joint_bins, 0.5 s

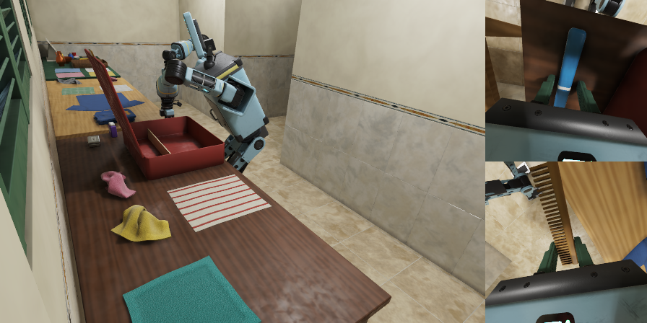R joints 54 128 -15 138 -57 73 133, 291 -392 179, 0 0 -100, 97 -22 0, 32. L joints 145 3 -121 110 -73 55 101, 388 -15 15, -1 0 -100, -11 99 0, 43. Torso joints 356. Base. Camera 683 1692 654, -39 -80 -45, -91 40 6

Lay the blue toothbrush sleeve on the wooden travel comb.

128 128 128 128 128 128 128 66 128 128 128 128 128 128 128 83 128 128 128 128
